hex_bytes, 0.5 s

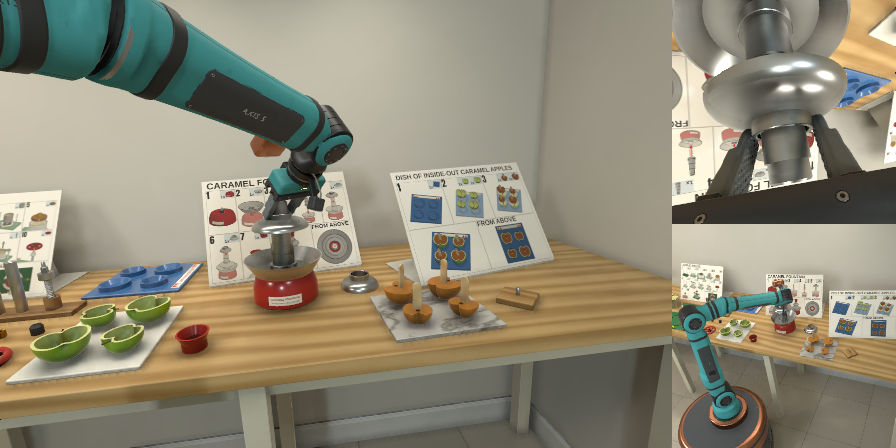R -134 129 754, -51 68 53, -72 0 -69, 52. Base. Camera 337, -1 21 98, 100 6 0

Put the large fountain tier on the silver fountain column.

87F7FD8698008008009B0800800800
